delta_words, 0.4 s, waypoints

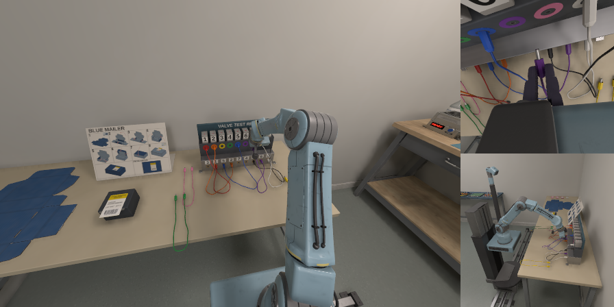R 125 510 712, -7 89 44, 99 0 15, 11. Base. Camera 671, 0 61 79, 100 0 0

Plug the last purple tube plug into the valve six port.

R left 30 down 8 away 25 ccw 1 close 11 B500500500
